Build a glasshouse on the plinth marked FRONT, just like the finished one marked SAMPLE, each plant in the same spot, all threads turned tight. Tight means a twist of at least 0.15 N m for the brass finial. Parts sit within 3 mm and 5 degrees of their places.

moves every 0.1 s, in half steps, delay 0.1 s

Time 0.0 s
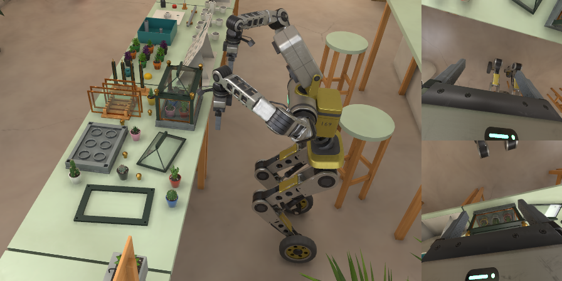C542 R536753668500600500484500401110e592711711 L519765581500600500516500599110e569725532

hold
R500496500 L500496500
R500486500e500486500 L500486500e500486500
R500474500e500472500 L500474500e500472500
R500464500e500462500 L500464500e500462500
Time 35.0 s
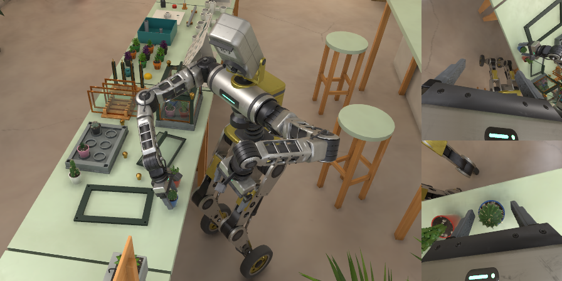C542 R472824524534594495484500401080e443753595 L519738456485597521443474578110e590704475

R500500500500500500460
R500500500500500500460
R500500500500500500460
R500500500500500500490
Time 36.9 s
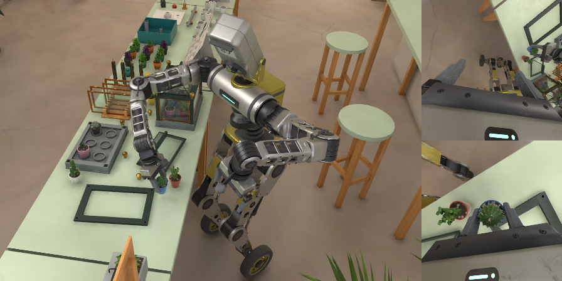C542 R459812533530594483453499412050e435745612 L519738456485597521443474578110e590704475

R404478565501560498500e488472594
R403480567500558500500
R402480569500556500500
R402478571500554500500
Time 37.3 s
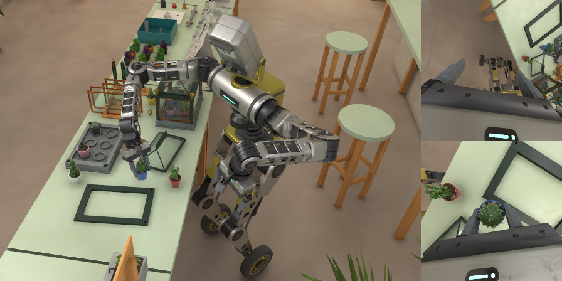C542 R437807548520594472419500442050e432740633 L519738456485597521443474578110e590705475

R402480571502554501500
R404480572502552501500
R405480575500552500500
R406482578500550500500
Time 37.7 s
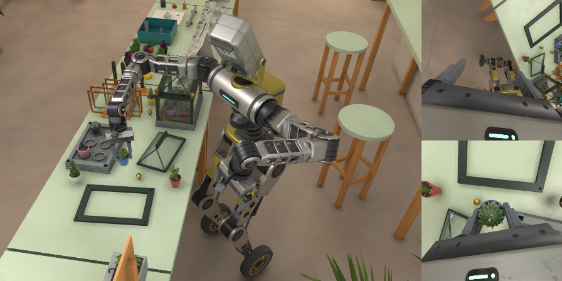C542 R416803563507594466402500479050e434738649 L519738456485597521443474578110e590705475

R407482579500550500500
R409482580500550500500e513486537
R412482583502548501500
R413486584502546501500
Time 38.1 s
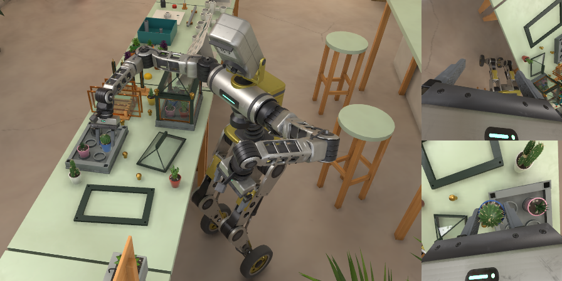C542 R396799581494594466402501518050e438736659 L519738456485597521443474578110e590704475

R416496584500546500500
R425518577500542500500
R436540569502536501500
R453558551502528501500
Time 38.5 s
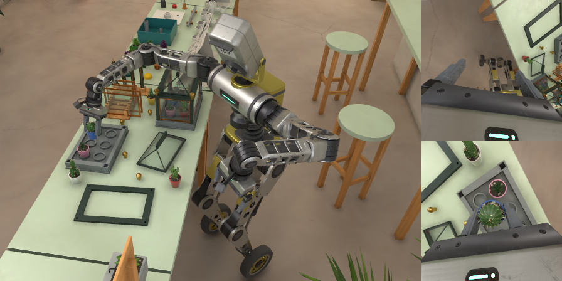C542 R378798599484594470413501550050e440736663 L519738456485597521443474578110e590704475

R470566533499518502500
R486556517499508502500
R493536508502504501500
R497516501
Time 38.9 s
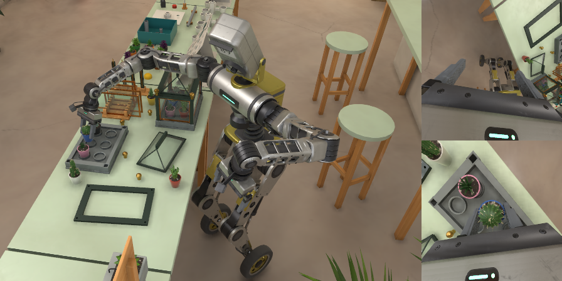C542 R370811608479594473422501562050e439740662 L519738456485597521443474578110e590704475

R500504500500500500500
hold
hold
hold
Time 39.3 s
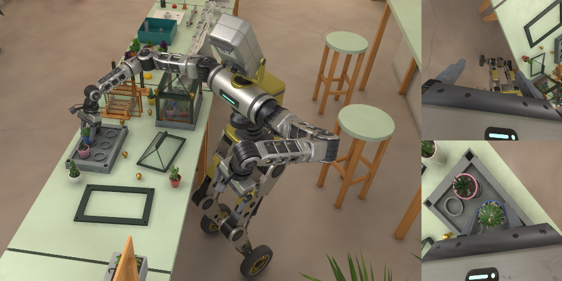C542 R370813608479594473422500563050e439741661 L519738456485597521443474578110e590704475

R503500499
R506498501
R508498502
R508500502
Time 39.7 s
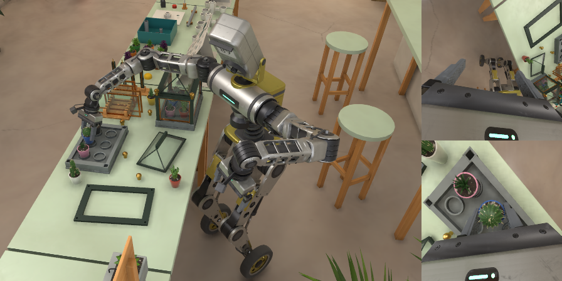C542 R371813608479594473422500563050e439741662 L519738456485597521443474578110e590704475

R504504500
R503508499
R501510498
R500512500
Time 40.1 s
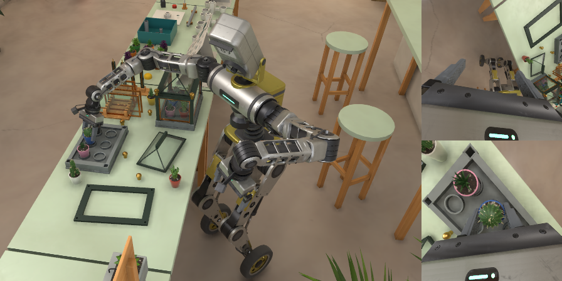C542 R371814608479594473422500563050e439741662 L519738456485597521443474578110e590704475

R500510500
R500510500
R500510500
R500508500
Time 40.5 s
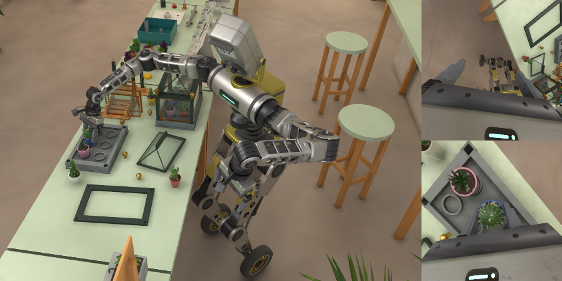C542 R371817608479594473422500563050e439742662 L519738456485597521443474578110e590704475

R500504500
R500502500
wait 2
R500502500500500500514
hold
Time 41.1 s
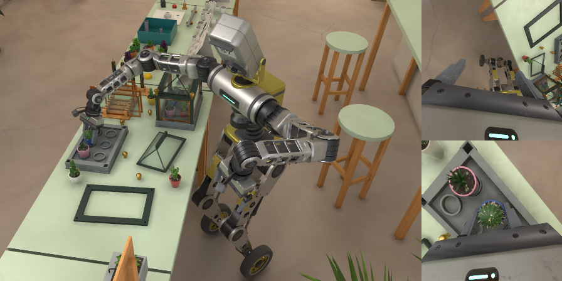C542 R371818608479594473422500563050e439742661 L519738456485597521443474578110e590704475

hold
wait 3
R503492502
R506480506
R508462511
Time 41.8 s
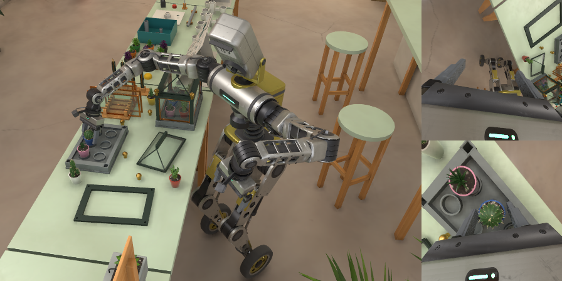C542 R372817608479594473422500563064e439742662 L519738456485597521443474578110e590704475

R511444513e510472526
R512426516
R510414510
R507416495497502501500
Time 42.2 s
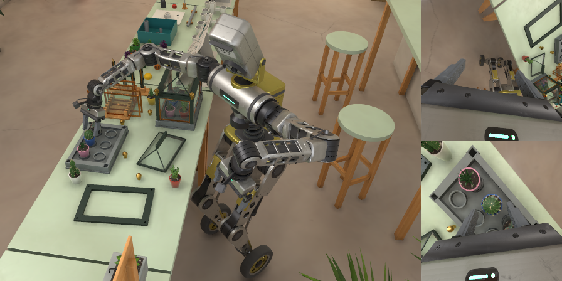C542 R374806611478594473422500563064e442737668 L519738456485597521443474578110e590705475

R504426477496506503516
R502454448492512507500
R502484423489518512500
R501510404485524514500
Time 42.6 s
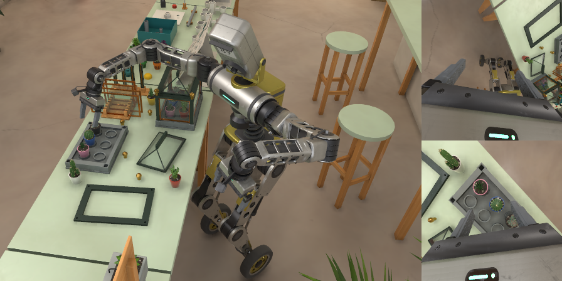C542 R375790606474592471426500567080e443734669 L519738456485597521443474578110e590705475

R500526394483528518500
R499532392484530521500
R500534394483532522500
R500538399485530523500e475522426
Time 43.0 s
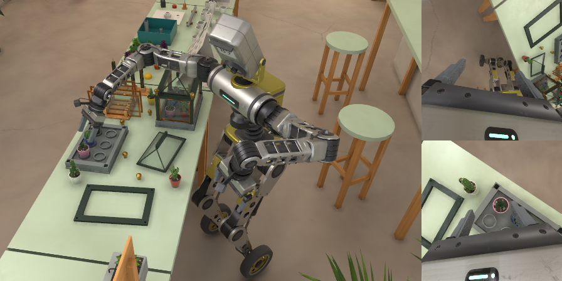C542 R375794584456584468440499580080e438736660 L519738456485597521443474578110e590705475

R502546407487528523500e479532419
R501552425488526521500e486538423
R501554445490520517500
R500544468494512510500
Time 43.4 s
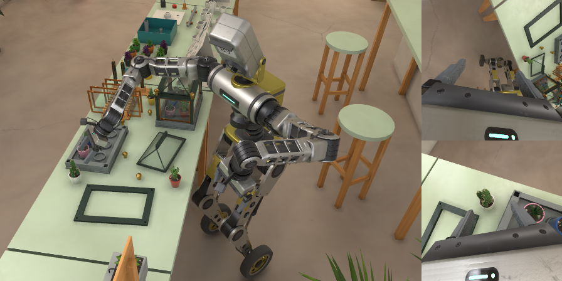C542 R375804564437572472459500591080e434742644 L519738456485597521443474578110e590704475

R499530486497506505500
R499514497
hold
R500500500
